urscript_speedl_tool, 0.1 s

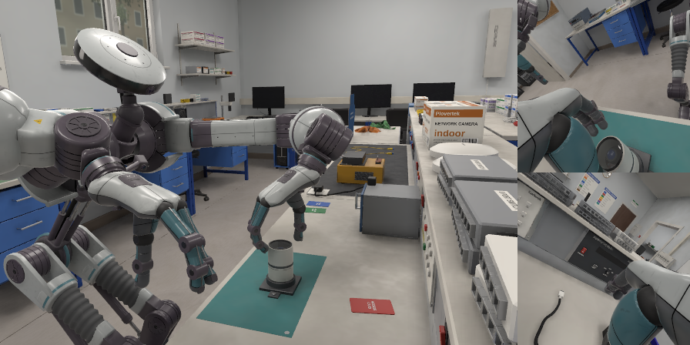R -134 265 507, 21 95 -24, 77 -31 -56, 119, tips 21 -14 152, 30 130 154, 6 130 154. L 39 341 817, 1 100 1, 89 -1 45, 76, tips 23 -9 153, 33 -106 155, 9 -105 154. Base. Camera 458, -1 22 97, 100 2 0

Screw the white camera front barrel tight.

speedl(in_tool([0.000, 0.000, 0.000, 0.00, 0.00, 0.00]), a=5) # right
rq_move(0) # right
set_thumb([0.000, 0.000, 0.000]) # right
set_index([0.000, 0.000, 0.000]) # right
set_middle([0.000, 0.000, 0.000]) # right
speedl(in_tool([0.012, 0.007, -0.058, 0.03, -0.07, -0.68]), a=5) # left
rq_move(93) # left
set_thumb([0.000, 0.000, 0.000]) # left
set_index([0.000, 0.000, 0.000]) # left
set_middle([0.000, -0.011, 0.000]) # left
set_base([0.000, 0.000, 0.00])
